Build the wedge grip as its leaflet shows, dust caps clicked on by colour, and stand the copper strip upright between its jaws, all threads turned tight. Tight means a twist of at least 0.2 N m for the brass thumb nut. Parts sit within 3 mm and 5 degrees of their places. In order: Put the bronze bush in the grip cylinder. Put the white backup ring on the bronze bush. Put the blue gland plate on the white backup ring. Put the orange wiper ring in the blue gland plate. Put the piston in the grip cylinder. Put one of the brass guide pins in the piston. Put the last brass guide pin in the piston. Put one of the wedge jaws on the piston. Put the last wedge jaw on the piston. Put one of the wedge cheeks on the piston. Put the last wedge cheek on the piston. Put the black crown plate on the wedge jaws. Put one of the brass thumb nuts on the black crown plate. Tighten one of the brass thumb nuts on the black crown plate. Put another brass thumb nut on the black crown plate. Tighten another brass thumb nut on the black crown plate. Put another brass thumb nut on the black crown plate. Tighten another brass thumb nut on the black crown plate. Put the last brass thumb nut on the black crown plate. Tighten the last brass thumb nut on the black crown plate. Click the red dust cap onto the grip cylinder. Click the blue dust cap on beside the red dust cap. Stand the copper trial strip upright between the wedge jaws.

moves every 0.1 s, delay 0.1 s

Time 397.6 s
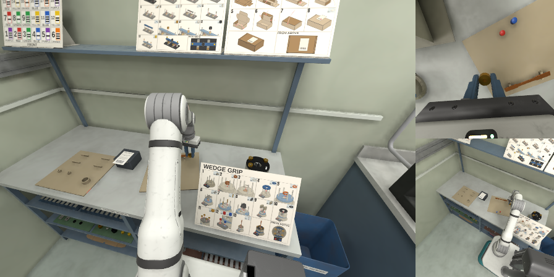C536 R477653422500600500402500522025e473547343 E423536

R568499499500455500500
R568499498500455500500
R568499497500454500500
R568498494500453500500
R568498492500453499500
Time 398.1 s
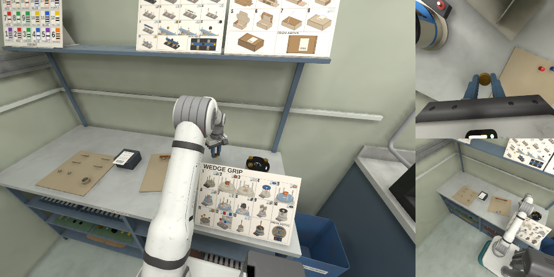C536 R513652422499600500418499443025e490549344 E423536

R567499490501453499500
R567499488500453500500
R567498486500453500500
R566499485500452500500
R565498484500452500500
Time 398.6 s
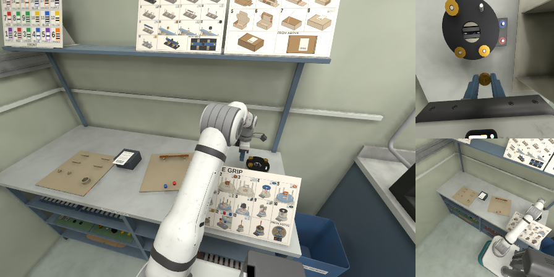C536 R552651415500600500498500400025e511555341 E423536

R564499485500454500500
R554501487501459500500
R540504490501466500500
R524508493500480499500
R513512497500492499500
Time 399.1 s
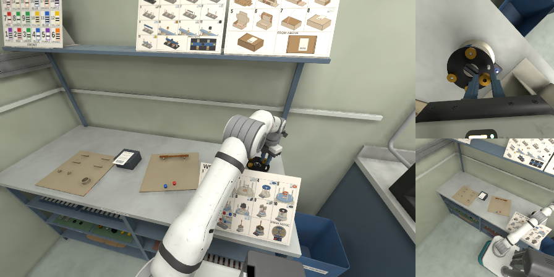C536 R576652409499600500557501418025e522561340 E423536

R506510499
hold
hold
hold
hold
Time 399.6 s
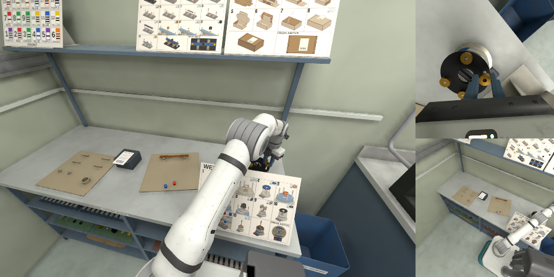C536 R578655408500600500560500420025e525564340 E423536

hold
R500503500
R500506500
R500507500
R499505500
R499504500
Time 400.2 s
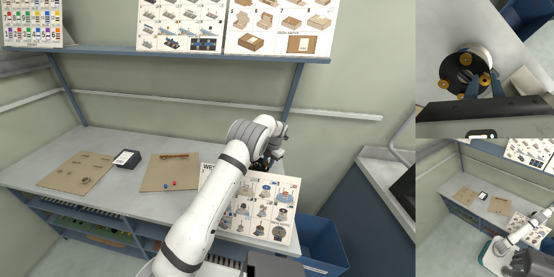C536 R578657408500600500560500420025e525565340 E423536

R500504500
hold
hold
hold
R499502500
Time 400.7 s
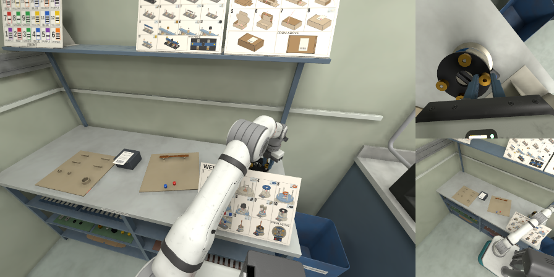C536 R578659408500600500560500420025e525565341 E423536

R499505500
R499506500
R500504500500502500500
R499502500500510500500
R499502500500521500500
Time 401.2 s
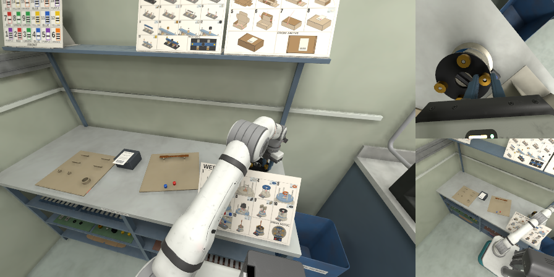C536 R578661408500600500558500418025e526566341 E423536

R499502500500537500500
R499502500500549500500
R499502500500555500500
R499502500500557500500
R499502500500557500500
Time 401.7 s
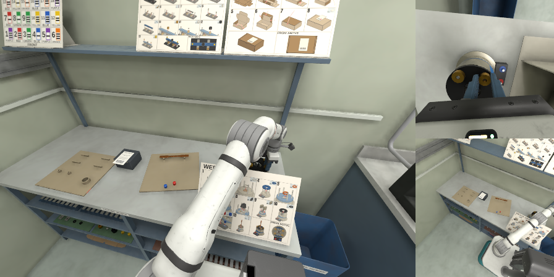C536 R578661408500600501485501401025e526566341 E423536

R499502500500556500500
R499502500500556500500
R500502500500557500500
R500501500500557501500
R500501500500557501500
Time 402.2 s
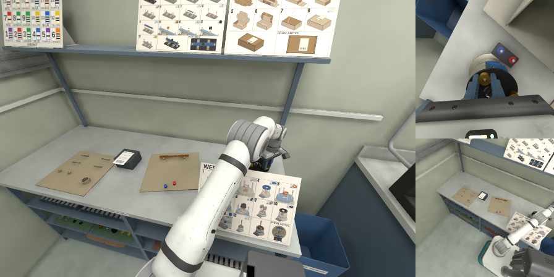C536 R578661408500600500404500471024e526566341 E423536

R500501500500557500500
R500501500500556500500
R500501500500556500500
R500501500500556500500
R500501500500556500500
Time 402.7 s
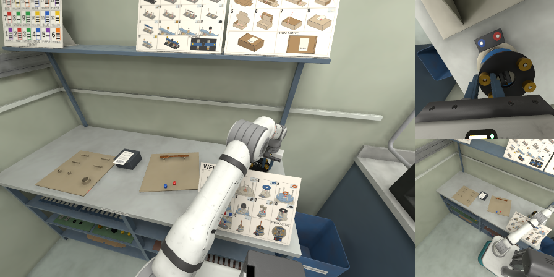C536 R578661408500600500419500559024e526566341 E423536

R500501500500556500500
R500501500500556500500
R500501500500556500500
R500501500500557500500
R500501500500557500500
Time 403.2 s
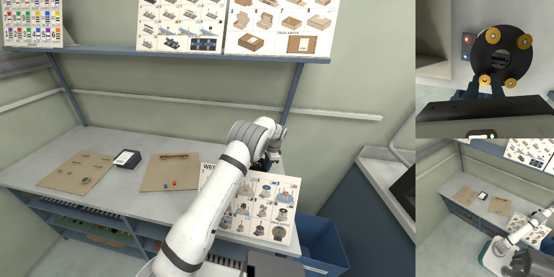C536 R578661408500600500507500600024e526566341 E423536

R500501500500556500500
R500501500499556500500
R500501500499556500500
R500501500499556499500
R500501500499556499500
